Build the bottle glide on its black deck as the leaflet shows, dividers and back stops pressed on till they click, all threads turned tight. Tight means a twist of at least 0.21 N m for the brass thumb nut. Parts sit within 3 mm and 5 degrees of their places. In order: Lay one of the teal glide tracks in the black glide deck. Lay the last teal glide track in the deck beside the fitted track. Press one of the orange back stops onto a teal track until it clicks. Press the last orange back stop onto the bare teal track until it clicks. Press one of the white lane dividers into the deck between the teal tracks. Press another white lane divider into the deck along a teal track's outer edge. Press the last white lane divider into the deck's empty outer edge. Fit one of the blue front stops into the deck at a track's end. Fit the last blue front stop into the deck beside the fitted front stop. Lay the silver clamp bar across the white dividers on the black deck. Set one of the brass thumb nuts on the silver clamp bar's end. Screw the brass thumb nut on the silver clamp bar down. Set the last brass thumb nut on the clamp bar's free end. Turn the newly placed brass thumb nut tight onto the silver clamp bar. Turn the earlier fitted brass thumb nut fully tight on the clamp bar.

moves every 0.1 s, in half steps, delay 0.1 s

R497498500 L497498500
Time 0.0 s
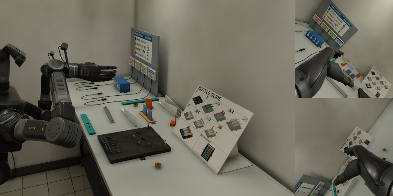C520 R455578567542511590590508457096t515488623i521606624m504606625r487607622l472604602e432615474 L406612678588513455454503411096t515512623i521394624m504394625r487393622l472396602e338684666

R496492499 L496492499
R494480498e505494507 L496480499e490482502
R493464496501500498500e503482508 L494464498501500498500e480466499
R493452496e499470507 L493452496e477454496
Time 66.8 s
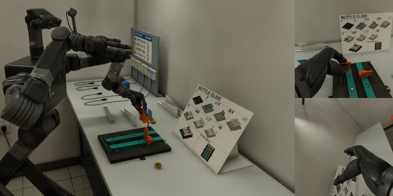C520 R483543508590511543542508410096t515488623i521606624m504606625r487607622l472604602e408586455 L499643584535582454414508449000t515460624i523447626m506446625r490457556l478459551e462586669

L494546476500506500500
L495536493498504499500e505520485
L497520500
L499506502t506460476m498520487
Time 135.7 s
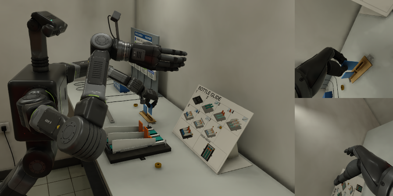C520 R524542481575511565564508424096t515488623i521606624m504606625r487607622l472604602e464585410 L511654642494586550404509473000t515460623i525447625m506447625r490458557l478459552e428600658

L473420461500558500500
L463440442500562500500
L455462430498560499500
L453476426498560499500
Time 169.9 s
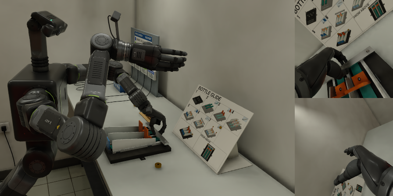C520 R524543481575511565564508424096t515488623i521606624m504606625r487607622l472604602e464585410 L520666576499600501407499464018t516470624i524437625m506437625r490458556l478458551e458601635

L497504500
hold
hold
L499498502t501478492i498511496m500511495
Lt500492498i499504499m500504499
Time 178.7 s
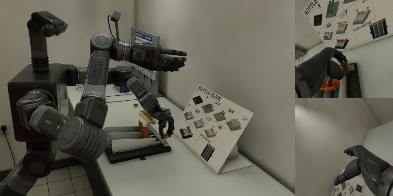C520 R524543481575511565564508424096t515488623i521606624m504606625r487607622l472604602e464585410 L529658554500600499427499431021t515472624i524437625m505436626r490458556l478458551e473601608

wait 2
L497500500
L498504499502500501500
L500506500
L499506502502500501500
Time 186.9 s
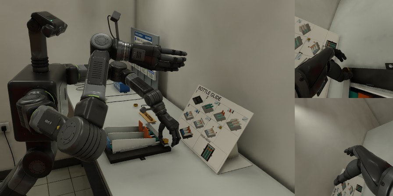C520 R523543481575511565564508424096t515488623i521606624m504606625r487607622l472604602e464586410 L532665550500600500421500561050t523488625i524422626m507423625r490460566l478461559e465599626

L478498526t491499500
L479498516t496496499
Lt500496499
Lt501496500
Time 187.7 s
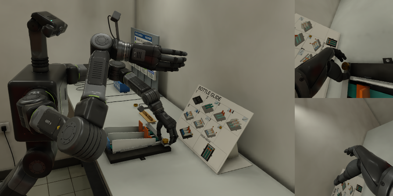C520 R524543481575511565564508424096t515488623i521606624m504606625r487607622l472604602e464586410 L529665554500600500420500560046t515484624i524422626m507423625r490460566l478461559e462599630

L496484505
L495470509
L492462525500494500500
L484466549500488500500e473476535
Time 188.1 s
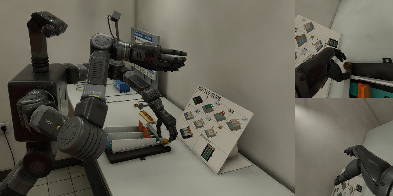C520 R524543481575511565564508424096t515488623i521606624m504606625r487607622l472604602e464586410 L529661555500600500420500560046t515484624i524422626m507423625r490460566l478461559e462598631

L477476573500482500500e457478550
L473480590500476500500e448484558
L468486599499472502500e441492560
L468486602500470500500e434494559
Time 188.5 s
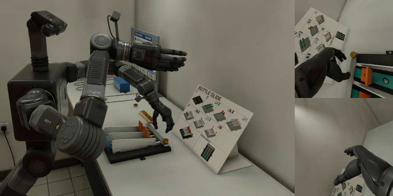C520 R523543481575511565564508424096t515488623i521606624m504606625r487607622l472604602e464586410 L523656574500600500411500545046t515484624i524422626m507423625r490460566l478461559e450593644

L470484603500470500500e430492554
L470486603500468500500e430494548
L470488603502466501500e432494542
L470486600502466501500
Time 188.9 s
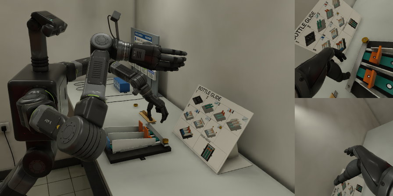C520 R523543481575511565564508424096t515488623i521606624m504606625r487607622l472604602e464585410 L517653595500600500403501523046t515484624i524422626m507423625r490460566l478461559e436592654

L470484603500466500500
L468486602500466500500
L469490605500464500500
L469494605502464501500
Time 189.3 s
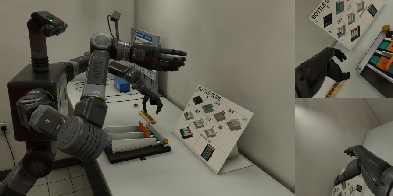C520 R523542481575511565564508424096t515488623i521606624m504606625r487607622l472604602e464586410 L512651614501600500400501502046t515484624i524422626m507423625r490460566l478461559e424592659

L470498603502464501500
L470504600500464500500
L470508600500464500500
L470512600500464500500
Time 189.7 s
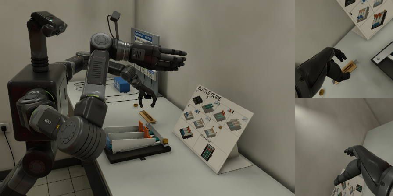C520 R523542481575511565564508424096t515488623i521606624m504606625r487607622l472604602e464586410 L505651635501600499403500476046t515484624i524422626m507423625r490460566l478461559e411593663

L471516602502464501500
L471516602502464501500
L471516602500466500500
L471516599500466500500
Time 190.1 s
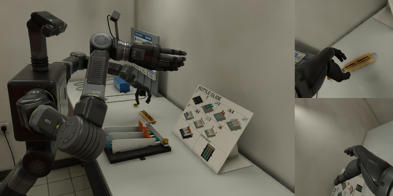C520 R523542482575511565564508424096t515488623i521606624m504606625r487607622l472604602e464586410 L499655657500600500413500451046t515484624i524422626m507423625r490460566l478461559e402594664

L471514599500468500500
L471514602502468501500
L471516599500470500500
L472518594501472498500
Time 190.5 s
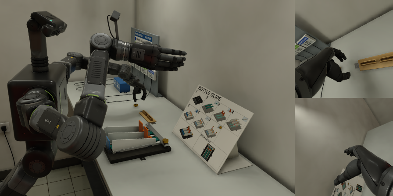C520 R523542482575511565564508424096t515488623i521606624m504606625r487607622l472604602e464585410 L493658678500600499426499432046t515484624i524422626m507423625r490460566l478461559e397595664

L477518583503476500500
L480522570502480501500
L485526548500488500500
L492530525500494500500e507498501
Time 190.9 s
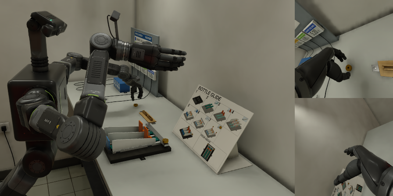C520 R523542482575511565564508424096t515488623i521606624m504606625r487607622l472604602e464585410 L488663694500600499438499422046t515484624i524422626m507423625r490460566l478461559e397595664

L498522509e509496502
hold
hold
hold
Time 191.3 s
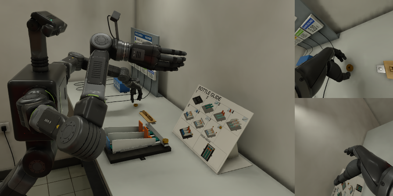C520 R523542482575511565564508424096t515488623i521606624m504606625r487607622l472604602e464586410 L488667697500600499439499421046t515484624i524422626m507423625r490460566l478461559e398595664

L498498499
hold
hold
L501498496
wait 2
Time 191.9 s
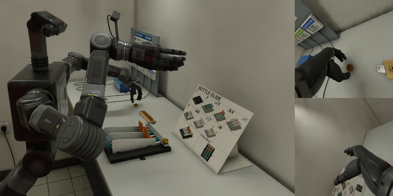C520 R523542482575511565564508424096t515488623i521606624m504606625r487607622l472604602e464585410 L488667697500600499439500421046t515484624i524422626m507423625r490460566l478461559e398595664

hold
L500512497
L501526496503500500500
L500530497
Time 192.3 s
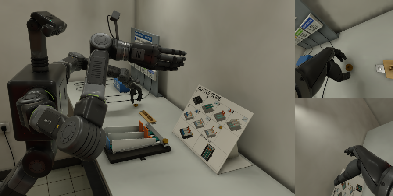C520 R523542482575511565564508424096t515488623i521606624m504606625r487607622l472604602e464585410 L487669696500600499439499421046t515484624i524422626m507423625r490460566l478461559e398595664

L501526498t500497500i500504500m500503500
L500520500i499502500m500501500
L500514497t501492499i499505499m499504499r500500498l501500499
L500508497t500501500i500502500m499500500r499500500l501500500
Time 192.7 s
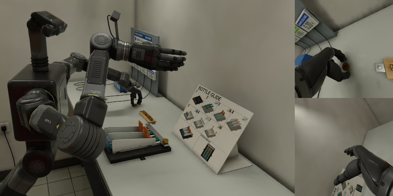C520 R523542482575511565564508424096t515488623i521606624m504606625r487607622l472604602e464585410 L488675697500600500439500421042t515481624i524425626m507424625r490460566l478461559e400596664

L500502497t500495499i500505499m500503499r500500499
Lt500501500i501500500m500501500r500500501
Lt500497500i500501500
Lt500492499i500503500m500503500r500500498l500500498
Lt500497501i500504500m500503501r500500501l500500501
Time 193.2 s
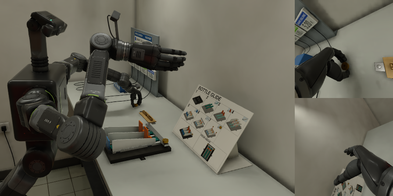C520 R523542482575511565564508424096t515488623i521606624m504606625r487607622l472604602e464585410 L488676696500600500439500421035t515478624i524428625m506427625r490460566l479461559e401596664

Lt500498501i500505500m500504501r500500501
Lt500498501i500504501m500504501r500500501
Lt500496500i500504500m500505500
Lt500495500i500506500m500505500
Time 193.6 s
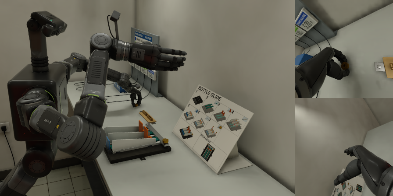C520 R523542482575511565564508424096t515488623i521606624m504606625r487607622l472604602e464585410 L488676696500600500439500421026t515473625i524433626m506431626r490460566l479461560e401596664

Lt500500499i500502500m500503500
Lt500493498i499504499m500503499r500500499l500500499
Lt501486496i499506498m500505497r500500497l500500497
Lt502480494i499508497m500507496
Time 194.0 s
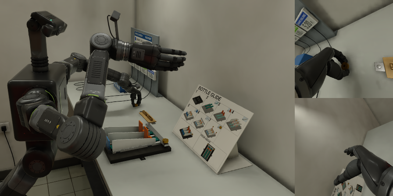C520 R523542482575511565564508424096t515488623i521606624m504606625r487607622l472604602e464585410 L488676696500600500439500421023t515473624i524436626m506434626r490460566l479461559e401596664

Lt501482495r500500497l501500497
Li498508497m500508497r500500497l501499498
Lr500500497l501499498
Lr500500497l500500498
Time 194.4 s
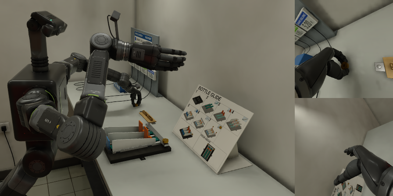C520 R523542482575511565564508424096t515488623i521606624m504606625r487607622l472604602e464585410 L488676696500600500439500421021t515471624i524436625m506434625r490460561l479460555e401596664

Lr500500497l500500498
L501488496t501488497i499506499m500506499l500500498
L501472493r500499497l500499498
L504458480l500499498
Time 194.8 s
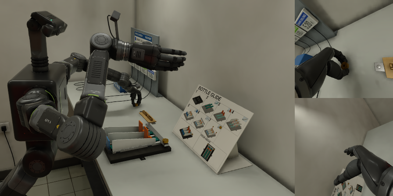C520 R523542482575511565564508424096t515488623i521606624m504606625r487607622l472604602e464585410 L488674696500600500439500421022t515471624i523436625m506433625r490460559l479460553e400596664

L507454461500498500500
L512452439500496500500
L517452425500494500500t501487497i499507498m500507497r499499499l500499499
L519452413500494500500t501485496i499508498m500508497
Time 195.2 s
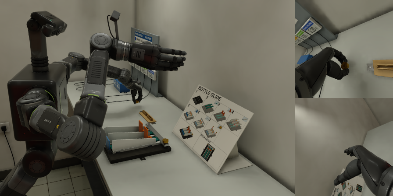C520 R523542482575511565564508424096t515488623i521606624m504606625r487607622l472604602e464585410 L490665687501600500441501419022t515471624i523436626m506433626r490459557l478459552e398595664

L520452409500494500500t501483495i499509497r500498499
L520450406500494500500
L521450408499492502500e538488498
L521456408499492502500i499508498m499508497e546486495
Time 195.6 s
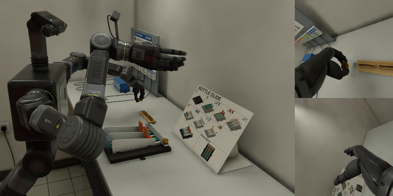C520 R523542482575511565564508424096t515488623i521606624m504606625r487607622l472604602e464585410 L494656669501600501445501417021t515471624i524437625m506434625r490457556l478458551e402594664

L521460405500492500500e551488493
L521470402500492500500e559492490
L522480400500494500500e568492485
L523492396499494502500e575496480
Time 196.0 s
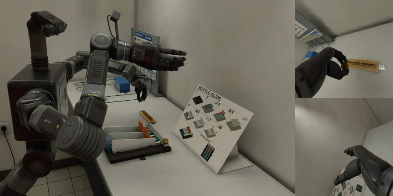C520 R523542482575511565564508424096t515488623i521606624m504606625r487607622l472604602e464585410 L498649649501600501450501414021t515471624i524437626m506434625r490457556l478458551e412592663

L522504400499492502500e580496474
L522512398500492500500
L520514399500494500500
L521514402498494499500
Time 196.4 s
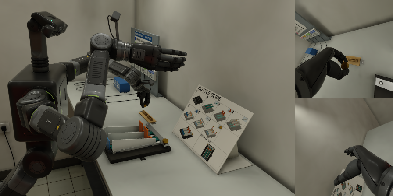C520 R523543481575511565564508424096t515488623i521606624m504606625r487607622l472604602e464586410 L503650628501600501454501411021t515471624i524437626m506434625r490457556l478458551e429591657

L520514406498494499500
L516518416500494500500e570508452
L514520431e559504456
L510522448500498500500e541508467
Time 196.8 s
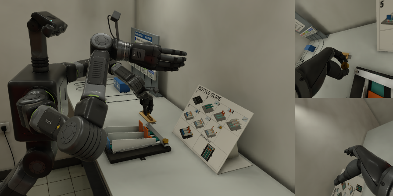C520 R523542481575511565564508424096t515488623i521606624m504606625r487607622l472604602e464586410 L507654610501600501458501409021t515471624i524437626m506434625r490457556l478458551e445593648

L505524470
L502520486
L498510496
hold
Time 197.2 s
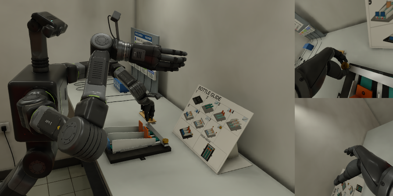C520 R524542481575511565564508424096t515488623i521606624m504606625r487607622l472604602e465586410 L509658603501600501459501409021t515471624i524437626m506434625r490457556l478458551e451596643

hold
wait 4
L497498503
hold
hold
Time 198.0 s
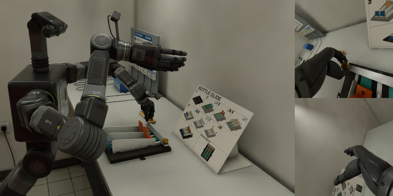C520 R523543481575511565564508424096t515488623i521606624m504606625r487607622l472604602e465586410 L509658604501600501459501409021t515471624i524437626m506434625r490457556l478458551e451596643

hold
L497500500
L497502500
L497504500498500499500
L499506502
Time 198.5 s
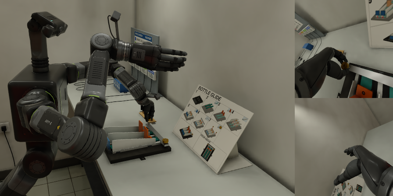C520 R523542481575511565564508424096t515488623i521606624m504606625r487607622l472604602e465586410 L508659604501600501459501409021t515471624i524437626m506434625r490457556l478458551e451596643

L499506502
L499506502
L497508500
L497508500
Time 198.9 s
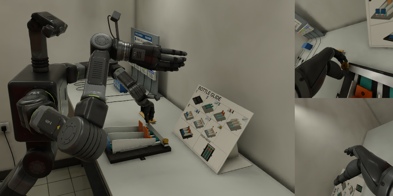C520 R523542481575511565564508424096t515488623i521606624m504606625r487607622l472604602e465586410 L509661604502600500459501409021t515471624i524437626m506434625r490457556l478458551e451597643

L497508500
L499508502
L499508502
L498508499
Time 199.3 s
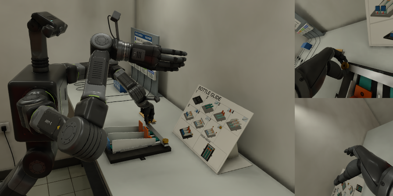C520 R523542481575511565564508424096t515488623i521606624m504606625r487607622l472604602e465586410 L508663604502600500459501409021t515471624i524437626m506434625r490457556l478458551e451598643

L498506499
hold
hold
L497500500499538502500
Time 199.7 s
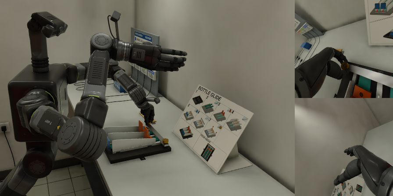C520 R523542481575511565564508424096t515488623i521606624m504606625r487607622l472604602e465586410 L509664604502600500459501409021t515471624i524437626m505434625r490457556l478458551e451599642

L497500500499576502500e447484544
L496498502500596500500
L496498502498598499500
L496500502498598499500e426484547
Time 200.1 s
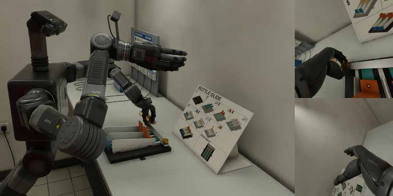C520 R523542481575511565564508424096t515488623i521606624m504606625r487607622l472604602e464585410 L508664604501600499425500434020t516471624i524437625m505434625r490457556l478458551e443597649

L496500502498600499500
L496500502500594500500
L496500502500588500500t499484495i498508497m501508497e463478516
L499500502500578500500
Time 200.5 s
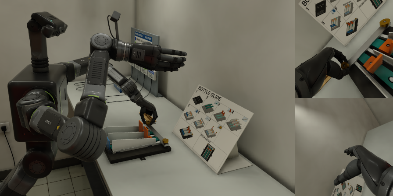C520 R523542481575511565564508424096t515488623i521606624m504606625r487607622l472604602e465586410 L508664604500600499400500497020t516470624i524437626m505434625r490457556l478458551e429594657

L499500502498570499500
L499498502497564500500
L499498504500562500500
L500498503500562500500e508518497
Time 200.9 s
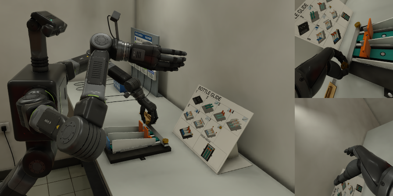C520 R523542481575511565564508424096t515488623i521606624m504606625r487607622l472604602e464585410 L508664604499600499411500547020t516471624i524437625m506434625r490457556l478458551e427590658

L500498503500562500500e512538495
L499498502498552499500t499491498i499505499m500505499
L499498502498530499500t500499500i500501500m500501500
Lt500501500i500499500m500499500
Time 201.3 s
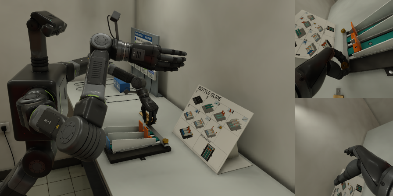C520 R523543481575511565564508424096t515488623i521606624m504606625r487607622l472604602e464585410 L508664604499600499438500579021t516471624i524437625m506434625r490457556l478458551e428595657

L500500500t500501500i500499500m500498500
Lt499502500i500498500m500498500
Lt499502500i500497500m500497500
Lt499509500i500490500m500493500r500502502l500501501
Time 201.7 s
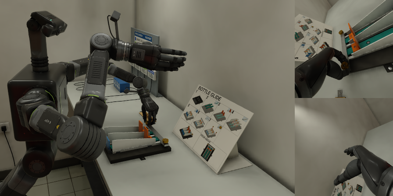C520 R523542481575511565564508424096t515488623i521606624m504606625r487607622l472604602e464585410 L508664604499600499442500581026t516473624i524434626m507431625r490457556l478458551e429596657

Lt499510500i500489500m500491500r500502506l501502505
Lm500494500r500500505l500502503
Lr500501504l501502506
Lr500500502
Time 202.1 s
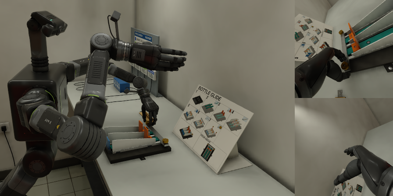C520 R523542481575511565564508424096t515488623i521606624m504606625r487607622l472604602e464585410 L508665604499600499442500581045t515483624i524423626m507423625r490459561l478460554e429596657

Lr499500502
L507498498501498498500r500500502l500500502
L526498491503492497500r500500502
L537498487503488497500r500500502l500500501
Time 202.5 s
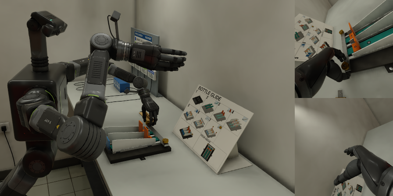C520 R523542481575511565564508424096t515488623i521606624m504606625r487607622l472604602e464585410 L510665604500600500440500580046t515484624i524423626m507423625r490459564l479461559e431596656

L533498483501486498500r500500502
L523498483500486500500
L516496482500486500500
L511496481498488499500t502492500
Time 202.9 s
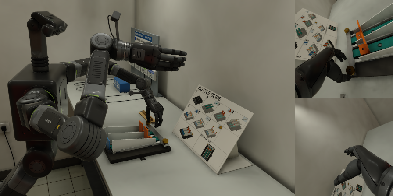C520 R523542482575511565564508424096t515488623i521606624m504606625r487607622l472604602e464585410 L515665602500600500433500574053t513490624i524423626m507423625r490459566l479461559e434595655

L505496478498486499500t504490500
L500498476500486500500t506489500
L492498475500486500500t509488500
L485498477500486500500t513489500
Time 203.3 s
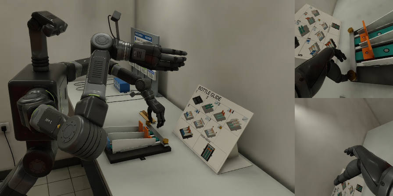C520 R524542482575511565564508424096t515488623i521606624m504606625r487607622l472604602e464585410 L517665599500600500427500568048t507486624i524423626m507423625r490459566l479461559e436594654

L479498485500484500500t515492500
L474498491499484502500t517498501
L475500502499484502500t511505501
L480502512500486500500t505508501
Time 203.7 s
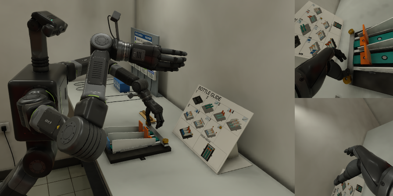C520 R523542481575511565564508424096t515488623i521606624m504606625r487607622l472604602e464585410 L514664596500600500420500560035t520473623i524423626m507423625r490459566l479461559e435593654

L487500518500486500500t501509501
L492498519500486500500t495507501
L496500523500486500500t493507501
L500500524500486500500t491507501
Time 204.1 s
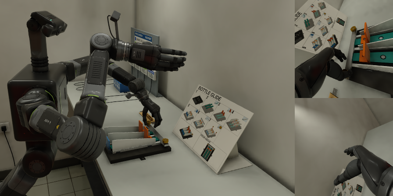C520 R523542481575511565564508424096t515488623i521606624m504606625r487607622l472604602e464585410 L512665599500600500415500552043t524480624i524423626m507423625r490459566l479461559e432593656

L508500525500486500500t489505500
L515500523501486498500t488502500
L518498518501488498500t487498499
L521498510500488500500t490494499
